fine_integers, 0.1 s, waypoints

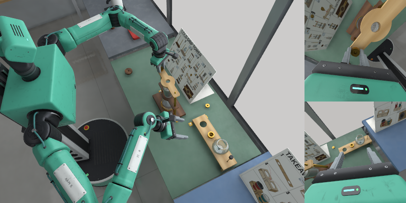R 645 -285 348, 76 -6 -64, -7 -100 1, 74. L 623 116 300, 1 -1 -100, -75 -66 0, 27. Base. Camera 514 -610 1215, 2 50 -87, 98 -18 -8
64472,-28462,34801,28148,-878,13072,7389,62289,11563,30047,28591,-12848,194,2684,0,0,0

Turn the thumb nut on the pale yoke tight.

64462,-28475,34794,28143,-872,13069,7389,62211,11477,30000,28581,-12829,202,1730,2,78,0
